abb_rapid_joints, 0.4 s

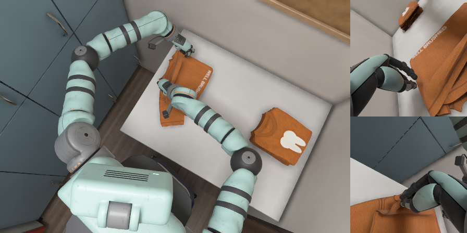R joints 90 6 -85 76 79 -43 28, 414 240 67, 5 8 -99, 19 98 9, 0, tips 11 32 104, 18 40 105, 3 39 105. L joints 57 61 -48 71 129 -68 -46, 587 289 70, 10 -5 -99, -34 94 -8, 0, tips 11 -36 105, 22 -48 105, 2 -47 104. Torso joints 232. Base. Camera 174 -37 1146, 17 16 -97, 68 -74 0
T_ROB_R: MoveAbsJ [90.2,6.0,-84.6,75.5,79.0,-42.6,27.8], vmax, fine, tool0;
T_ROB_R: g_MoveTo 0.0;
T_ROB_R: Set_thumb [11.1,32.4,104.1];
T_ROB_R: Set_index [18.3,40.2,104.9];
T_ROB_R: Set_middle [2.8,38.7,104.9];
T_ROB_L: MoveAbsJ [56.6,60.6,-48.0,71.1,128.8,-68.0,-45.7], vmax, fine, tool0;
T_ROB_L: g_MoveTo 0.0;
T_ROB_L: Set_thumb [11.1,-36.2,104.7];
T_ROB_L: Set_index [22.0,-47.7,105.0];
T_ROB_L: Set_middle [1.9,-46.7,104.0];
Set_torso [232.3];
Set_base [0.0,0.0,0.0];

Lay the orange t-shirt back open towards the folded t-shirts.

T_ROB_R: Set_thumb [16.8,64.6,86.0];
T_ROB_R: Set_index [14.4,17.9,92.2];
T_ROB_R: Set_middle [5.0,28.0,98.1];
T_ROB_L: MoveAbsJ [55.2,61.2,-46.1,68.0,133.2,-72.4,-49.7], vmax, fine, tool0;
T_ROB_L: g_MoveTo 30.1;
T_ROB_L: Set_thumb [9.9,-18.2,104.8];
T_ROB_L: Set_index [22.0,-60.7,105.0];
T_ROB_L: Set_middle [2.9,-60.3,104.5];
Set_base [0.1,0.1,0.0];
